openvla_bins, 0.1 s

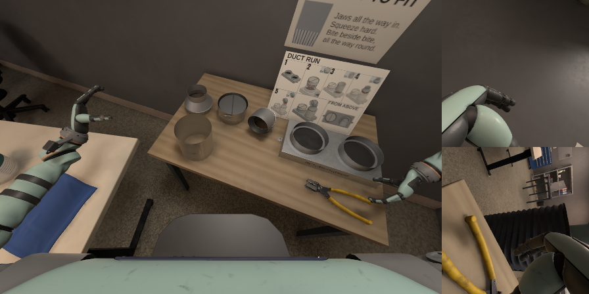R 539 150 573, -46 23 86, -55 69 -48, 77, tips 13 -5 104, 18 83 105, 3 84 105. L -348 -131 486, 92 -39 3, 39 91 -10, 81, tips 13 10 103, 18 -89 104, 3 -89 105. Base. Head 0 54. Camera 679, 0 -51 -86

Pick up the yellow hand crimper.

134 133 131 123 134 109 178 128 132 128 128 125 128 128 125 128 128 128 128 128 128 128 255 128 128 128 128 128 128 128 128 128 128 128 128 128 128
